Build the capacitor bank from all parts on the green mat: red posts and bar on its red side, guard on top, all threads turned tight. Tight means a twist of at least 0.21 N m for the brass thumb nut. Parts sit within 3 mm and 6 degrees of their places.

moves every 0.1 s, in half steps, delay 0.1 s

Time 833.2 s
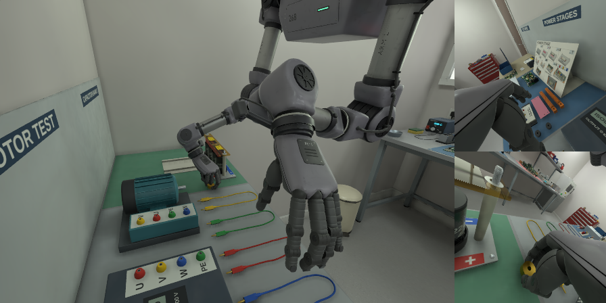C522 R486618444500600500587500451020t514531623i522567625m505564624r489540562l473538556e530531466 L521556311481598494473501596096t515512623i526395624m505394625r484394622l460398603e590532381

R509426514500504500500t504529488r500500497l500500498
R519410531500506500500
R527406547500510498500r500501497l500501498
R534410560500512498500
R537420568500512500500
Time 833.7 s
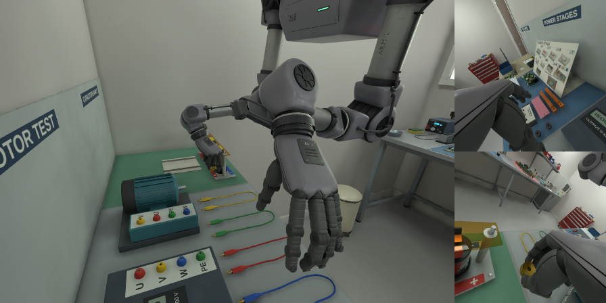C522 R490598452500600500584500446020t514530624i522566625m505564624r488541558l473538553e544532480 L521556311481598494473501596096t515512623i526395624m505394625r484394622l460398603e590532381

R542430571500512500500t505530488r500501499l500501498
R541444569500512498500
R532468552500510498500
R517494531500506498500r500501499l500501499
R509508514500504498500
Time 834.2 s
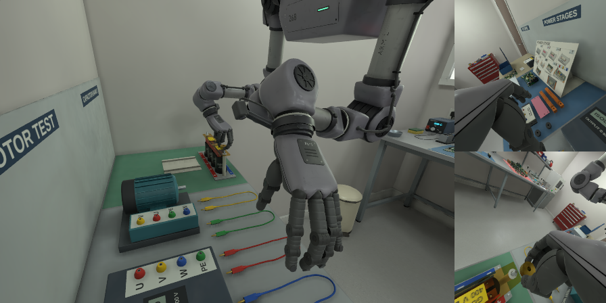C522 R499584468499600501578501438020t514530624i522566625m505564624r488542556l472539551e553526506 L521556312481598494473501596096t515512623i526395624m505394625r484394622l460398603e590532381

R504508507
hold
hold
hold
R500506502
